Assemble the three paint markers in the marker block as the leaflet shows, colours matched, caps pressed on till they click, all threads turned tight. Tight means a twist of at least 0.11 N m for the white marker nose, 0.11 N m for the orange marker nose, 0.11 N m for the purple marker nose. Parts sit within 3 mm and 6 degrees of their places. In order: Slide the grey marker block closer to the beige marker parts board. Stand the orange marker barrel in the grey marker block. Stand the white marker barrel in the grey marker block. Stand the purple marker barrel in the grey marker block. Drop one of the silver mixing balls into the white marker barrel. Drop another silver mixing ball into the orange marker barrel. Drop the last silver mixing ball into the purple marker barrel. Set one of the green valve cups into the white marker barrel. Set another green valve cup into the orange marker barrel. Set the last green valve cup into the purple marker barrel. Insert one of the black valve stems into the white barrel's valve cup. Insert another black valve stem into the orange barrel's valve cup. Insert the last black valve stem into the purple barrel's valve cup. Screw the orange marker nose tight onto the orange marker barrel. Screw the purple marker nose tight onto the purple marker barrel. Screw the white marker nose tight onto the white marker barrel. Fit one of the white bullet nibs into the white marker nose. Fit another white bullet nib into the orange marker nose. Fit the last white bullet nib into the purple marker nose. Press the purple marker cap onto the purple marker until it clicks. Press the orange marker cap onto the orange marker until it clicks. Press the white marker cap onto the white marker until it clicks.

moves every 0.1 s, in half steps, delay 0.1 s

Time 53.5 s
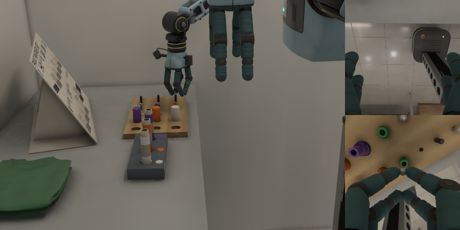C522 R497620603500600500555500584007t519489631i519512631m481507631r481493630e560532636 L519547420500600500501500600111t519566631i519434631m481434631r481566631e575527382

R481460369
R481462367e416498466
R483464367
R483466367
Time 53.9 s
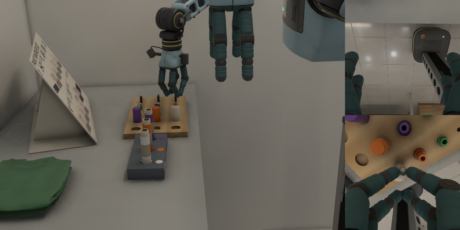C522 R494614583500600500555500584007t519489631i519512631m481507631r481493630e549533632 L519547420500600500501500600111t519566631i519434631m481434631r481566631e575527382

R483468367
R481470367
R481472367
R481474367
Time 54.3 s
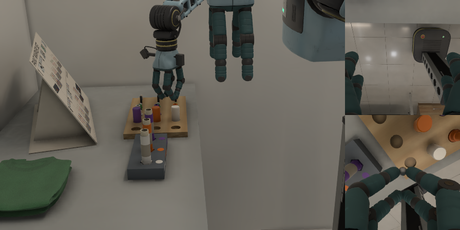C522 R491609562500600500555500584007t519489631i519512631m481507631r481493630e534533623 L519547420500600500501500600111t519566631i519434631m481434631r481566631e575527382

R481474367
R481476365
R481478365e429498396
R481480365
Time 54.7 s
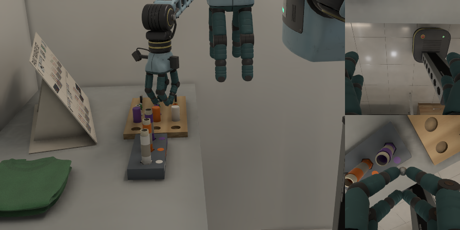C522 R487605540501600500555499584007t519489631i519512631m481507631r481493630e521534610 L519547420500600500501500600111t519566631i519434631m481434631r481566631e576527382

R481482365
R481486367
R483490373
R485496387
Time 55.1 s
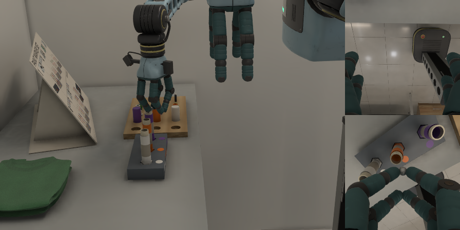C522 R483602519501600500555499584007t519489631i519512631m481507631r481493630e511534591 L519547420500600500501500600111t519566631i519434631m481434631r481566631e576526382

R489504409
R492512437
R496514464
R498512484
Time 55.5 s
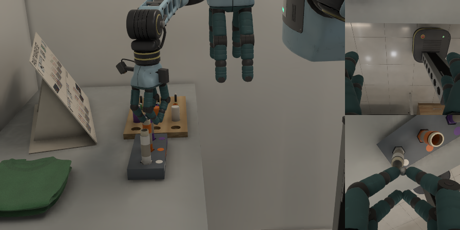C522 R481603504501600500555499584007t519489631i519512631m481507631r481493630e508535576 L519547420500600500501500600111t519566631i519434631m481434631r481566631e576526382

hold
R500502502500500502500
hold
R502498502
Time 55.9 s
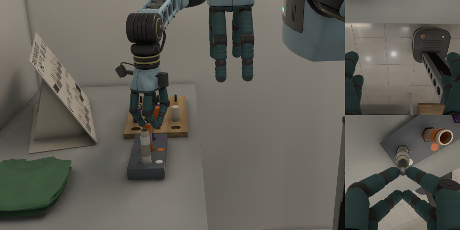C522 R481604503500600500555500584007t519489631i519512631m481507631r481493630e508536574 L519547420500600500501500600111t519566631i519434631m481434631r481566631e576526382

R502500502
R500508504
R496516504
R496518504
R498516504
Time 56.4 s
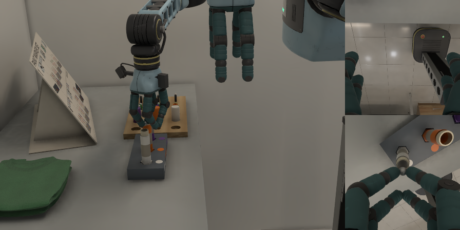C522 R481605503500600500555500584007t519489631i519512631m481507631r481493630e508536573 L519547420500600500501500600111t519566631i519434631m481434631r481566631e576526382

hold
hold
hold
hold
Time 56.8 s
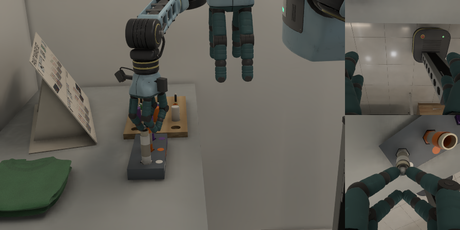C522 R480608503500600500555500584007t519489631i519512631m481507631r481493630e508537573 L519547420500600500501500600111t519566631i519434631m481434631r481566631e576526382

hold
hold
R502498504
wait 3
Rt500503499i500495498m500499499
Rt500501500i500498500r500501500
Rt500499500i500501500m500501500r500499500
